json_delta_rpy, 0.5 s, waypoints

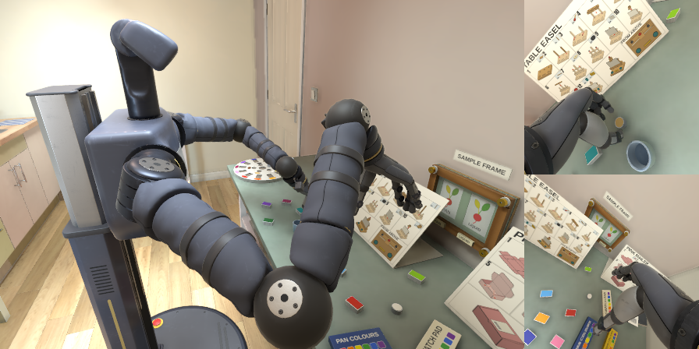R 521 -283 291, 0 0 -100, 100 0 0, 96, tips 15 -12 123, 21 106 124, 4 106 125, -13 107 122, -28 104 102. L 548 77 43, 0 0 -100, -99 11 0, 24, tips 15 -20 125, 15 -74 126, 7 -43 74, -10 -40 66, -22 -39 60. Base. Camera 158 -736 604, 21 89 -41, 97 -24 -2

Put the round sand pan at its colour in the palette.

{"right": {"position": {"x": -0.1, "y": 0.5, "z": 0.1}}, "left": {"position": {"x": 1.7, "y": 0.2, "z": -7.4}, "rotation": {"roll": -0.1, "pitch": 0.0, "yaw": -0.1}, "grip": 0.23, "thumb": {"thumb_x": 0.1, "thumb_y": -2.4, "thumb_z": 0.0}, "index": {"index_x": 0.0, "index_y": 3.1, "index_z": 0.0}, "middle": {"middle_x": 0.0, "middle_y": -0.1, "middle_z": 0.2}, "ring": {"ring_x": 0.0, "ring_y": 0.0, "ring_z": 0.1}, "little": {"little_x": 0.2, "little_y": 0.0, "little_z": 0.1}}, "base": {"forward": 0.1, "left": 0.0, "turn_left": 0.0}}
